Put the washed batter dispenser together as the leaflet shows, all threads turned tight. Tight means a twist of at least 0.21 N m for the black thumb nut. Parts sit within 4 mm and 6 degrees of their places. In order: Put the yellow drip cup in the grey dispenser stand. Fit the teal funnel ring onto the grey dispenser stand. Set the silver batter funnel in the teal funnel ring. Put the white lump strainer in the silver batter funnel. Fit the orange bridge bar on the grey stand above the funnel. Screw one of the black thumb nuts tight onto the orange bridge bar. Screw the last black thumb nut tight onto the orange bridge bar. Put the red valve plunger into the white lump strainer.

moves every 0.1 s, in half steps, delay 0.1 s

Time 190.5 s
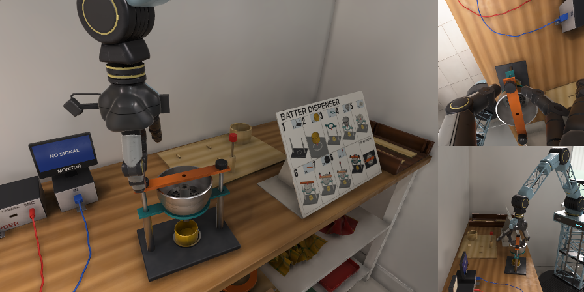C528 R461570359498600499482500598042t500466676i530624657m500531678r470625657e555432335

R549484575497496520500
R558498587494496522500
R557506589494496522500e557480545
R559510591494496522500e545484533
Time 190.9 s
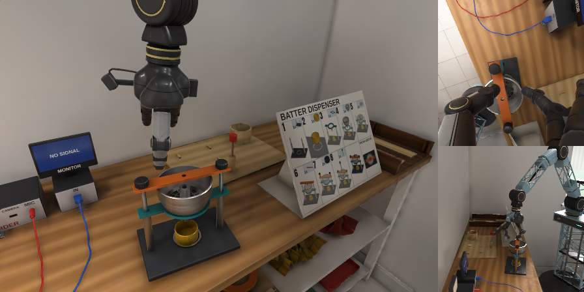C528 R471567375484599496479500598042t500466675i530624657m500532678r470625657e567426345

R557508589495494524500e541488534
R559508591495494524500e540494543
R559510591492496523500e536500548
R556510588492496523500e534506552
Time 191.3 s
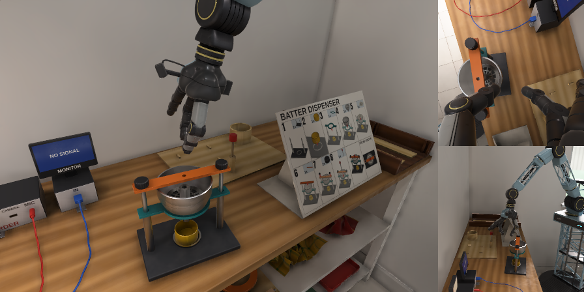C528 R483569395468594492475500597042t500466675i530624657m500532678r470625657e576424353

R555510586494494525500e529510556
R556514588494494525500e522516556
R556514591492496523500e515522556
R554514592492496523500e519530566
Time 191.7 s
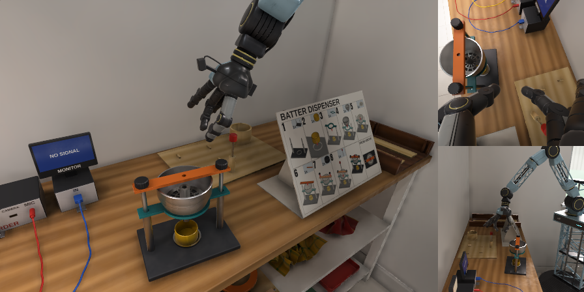C528 R493571411455588486471501596042t500466675i530624657m500532678r470625657e580426362

R555514589494494525500e529534578
R556518588492494523500e538540587
R555522586492496523500e540548590
R549526578493496520500
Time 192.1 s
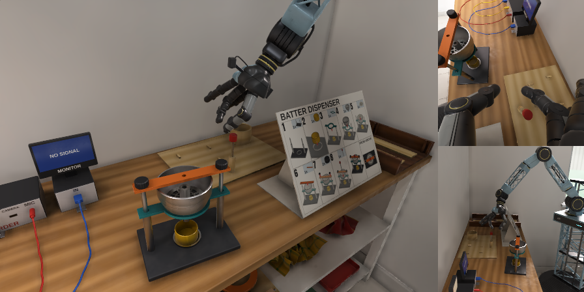C528 R507575433440577478467501594042t500466675i530624657m500532678r470624657e587436382

R541524564493498518500
R528520544497498512500
R518514527499498508500
R510506513498500504500
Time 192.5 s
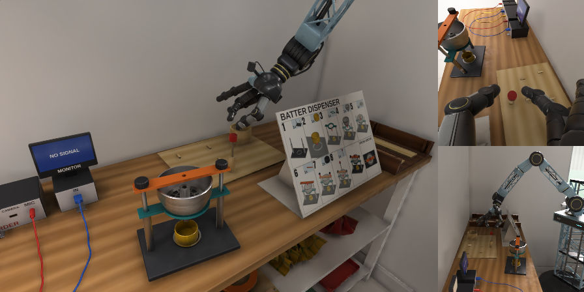C528 R514579444433570475465500594042t500466675i530624657m500532678r470624657e592443392

hold
R500500500
hold
hold
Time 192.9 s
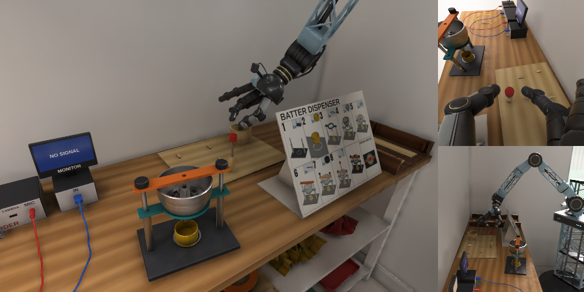C528 R515580446432568474465500594042t500466675i530624657m500532678r470624657e593445394

hold
hold
R499508498
R498518497
R495532496
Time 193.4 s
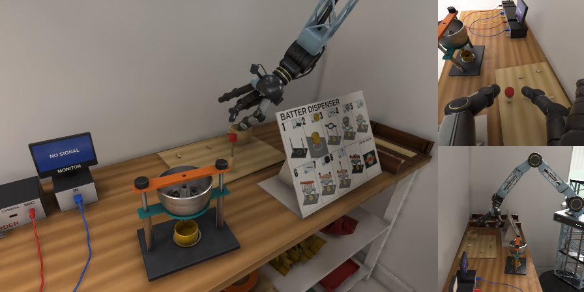C528 R515582446432568474465500594042t500466675i530624657m500532678r470624657e593446395

R494540495
R492538496
R493532498501500502500
R495526496
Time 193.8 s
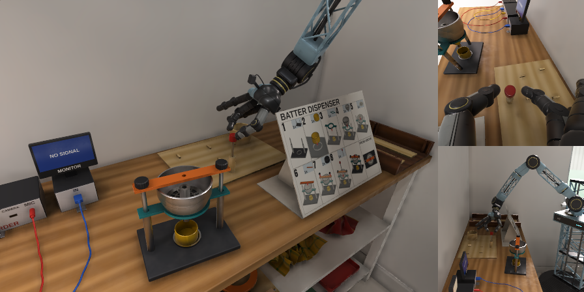C528 R513589445432568474464501593042t500466675i530624657m500532678r470624657e591449398

R496520498
hold
hold
hold
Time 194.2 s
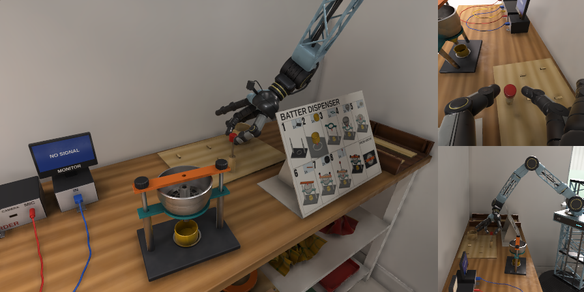C528 R513592445431568474465500594042t500466675i530624657m500532678r470624657e591452400

hold
Rt500501500m500498500
Rt500504500m500495500
hold
Rt500504500m500495500
Rt500504500m500495500
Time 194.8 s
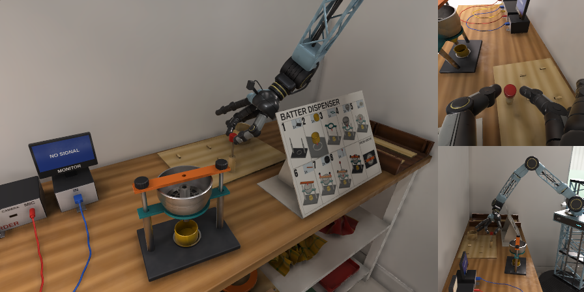C528 R513592445431568474465500594034t500469675i530624657m500527678r470624657e591452400

Rt500504500m500495500
Rt500504500m500495500
Rt500504500m500495500
Rt500504501m500495500
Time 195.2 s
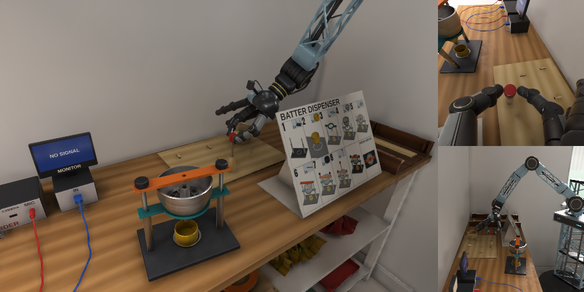C528 R513592445431568474465500594024t500474675i530624657m500521678r470624657e591452400

Rt500504501m500495500
Rt500503499i500499501m500494498
Rt500509496i500494505m500483493r500496503
Rt500516493i500493506m500473487r500493506
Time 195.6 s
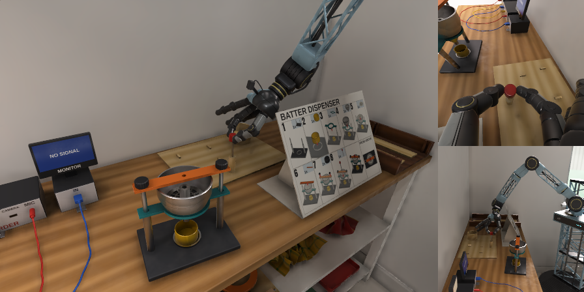C528 R513592445431568474465500594020t500475676i530623658m500519678r470623658e591452400

Rt500518493i500492506m500473487r500490508
Rt500519493i500492506m500472487r500493505
R500490500i500492506r500495504
R500478500t500518493i500492505r500498501
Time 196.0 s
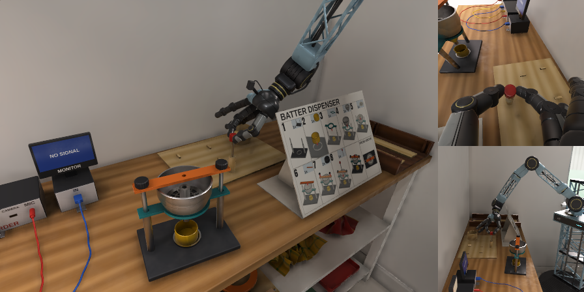C528 R513592445431568474465500594018t500476675i530614665m500518677r470609669e591452400

R502458499i500492505
R500442497i500492505r500499500
R499428496i500492505r500495503
R493424488500502500500i500492504r500493504
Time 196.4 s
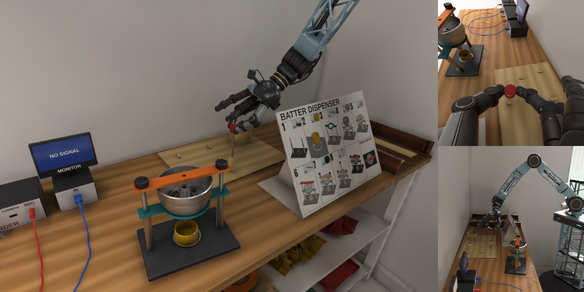C528 R513583444431568474465500594018t500476675i530605671m500518677r470608670e592447396

R480430460500506500500
R467440430500508500500i500495502r500496502
R459448413500508500500i500496502r500496502e495442426
R459450409500508500500
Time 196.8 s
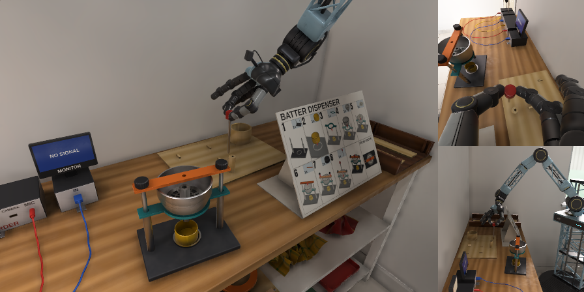C528 R506567432430568478470499595018t500476675i530596675m500518677r470601674e593432381

R458448411500508500500
R462444413500508500500r500497501
R462442413500506500500
R461442415498506501500
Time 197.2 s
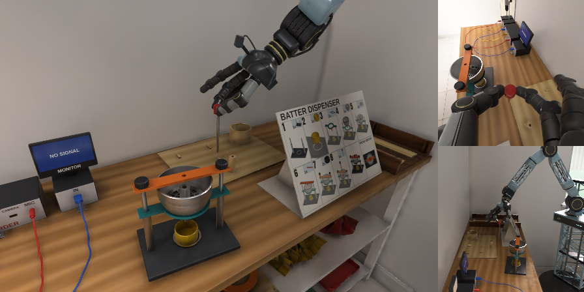C528 R498555413429568483476499597018t500476675i530595676m500518677r470597676e595421364

R459444413498508501500r500498501
R461446412500510500500
R463452408500508500500
R463462405499508498500
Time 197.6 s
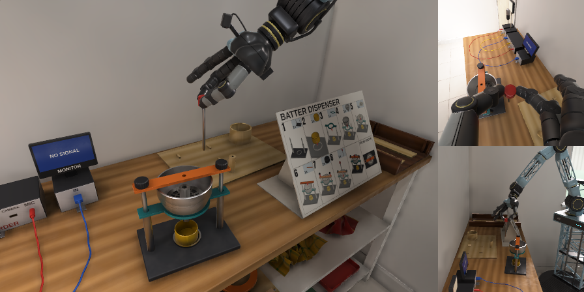C528 R489544394427567488483499599018t500476675i530595676m500518677r470595676e599413348

R462476403499508498500
R463488405502508499500
R469500416502506499500
R475508434500504500500
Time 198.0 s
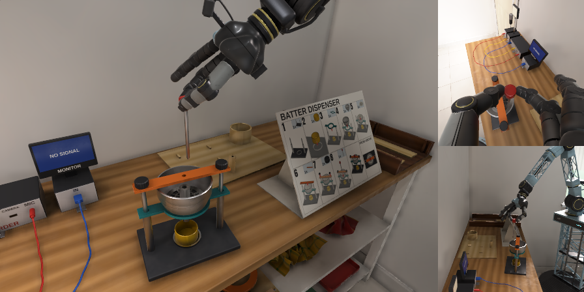C528 R482541374427568492489499599018t500476675i530594676m500518677r470595676e600410337

R482510456500504500500
R490508473
R495502486
hold
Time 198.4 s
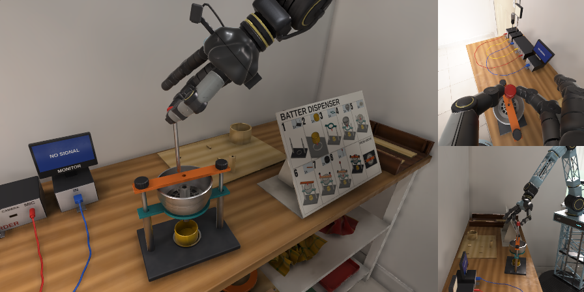C528 R479542367427568494491499600018t500476675i530594676m500518677r470595676e599409335

hold
hold
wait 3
R507500502
R511502504498500501500
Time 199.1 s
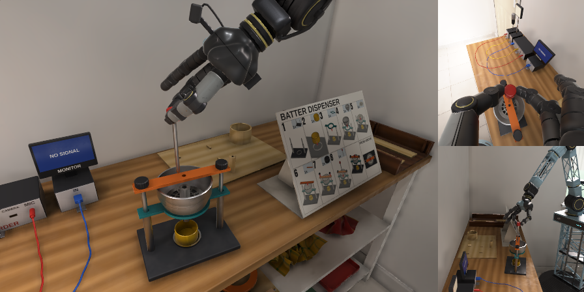C528 R479542367427568493490499600018t500476675i530594676m500518677r470595676e599409335

R514504505
R514508505
R510510503
R506512501
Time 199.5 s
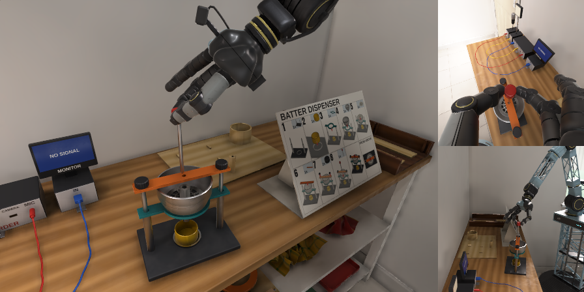C528 R481544368427568493490500600018t500476675i530594676m500518677r470595676e600410336

R502514499
R500512500
R500508500
hold
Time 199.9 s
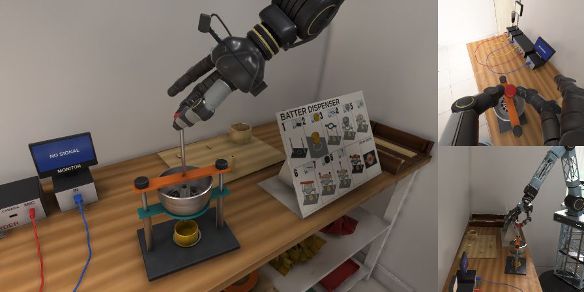C528 R482546369427568493490500600018t500476675i530594676m500518677r470595676e598410337

hold
hold
R500506500
R500516500
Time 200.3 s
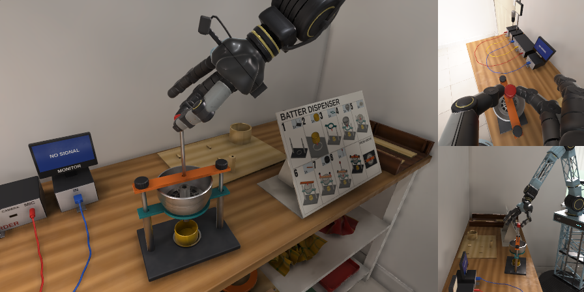C528 R482546369427568493490500600018t500476675i530594676m500518677r470595676e598410338

R500524500t500519493m500473488
R500526500
R500524500
R500522500
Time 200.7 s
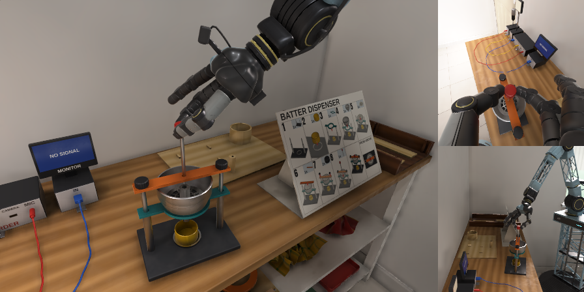C528 R482551368427568493490500600018t500476675i530594676m500518678r470595676e595412340

R501524502500502500500
R503530500
R502536499
R500542500
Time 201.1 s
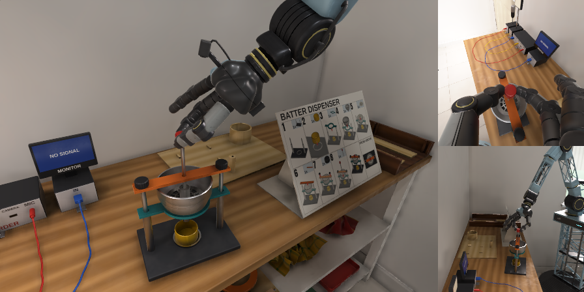C528 R482558369427568494491500600018t500477675i530594676m500518678r470595676e590415344

R500546500
R500548500
R500546500
R500540500
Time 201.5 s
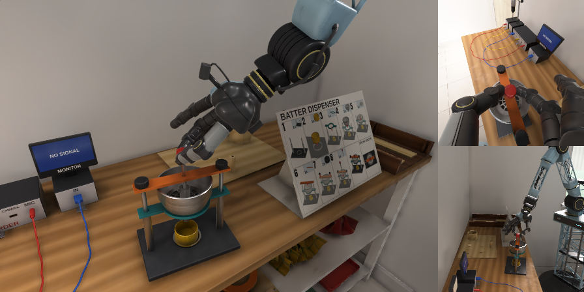C528 R482568368427568493491500600018t500477675i530594676m500518678r470595676e582419348

R500530500
R502520499
R500514500
R500512500
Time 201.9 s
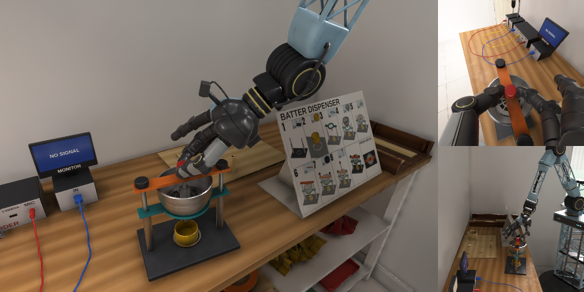C528 R482574368427568494491500600018t500477675i530594676m500518678r470595676e577422350

R500508500
hold
hold
hold
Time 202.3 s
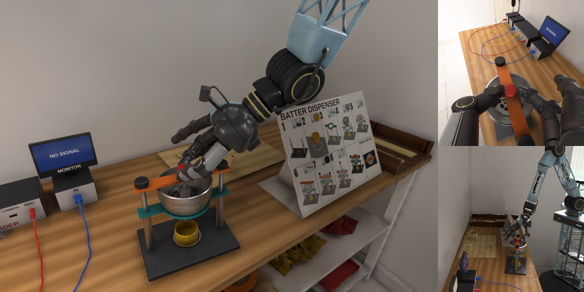C528 R482575368427568494491500600018t500477675i530594676m500518678r470595676e576423350

R500500500498500501500t500514495m500479492
Rt500505499m500493498
Rt500499500m500499500
Rm500501500
Rt500499500
Rm500500499
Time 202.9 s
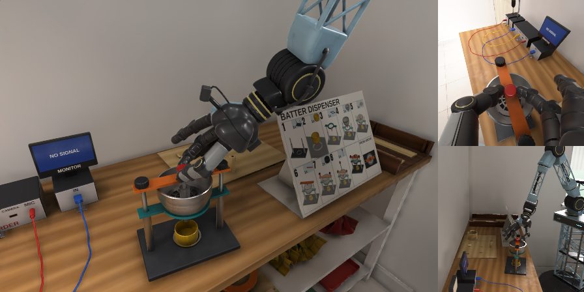C528 R482575368427568493491500600023t500474676i530594676m500521678r470595676e577423351

Rt500497499m500502499
Rt500494500i500510495m500508500r500510495
Rt500493500i500519490m500508500r500517491
Rt500496500i500520489m500505500r500521487
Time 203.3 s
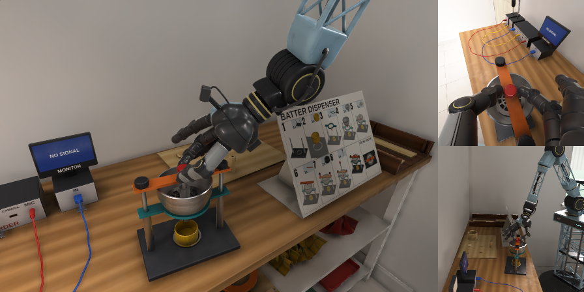C528 R482575368427568493491500600033t500470675i530604672m500526678r470604672e576423351

Rt500499500i500515490r500518487
R503494500t500501500i500511491
R506484501i500509492r500508493
R508470501i500505496e531482492
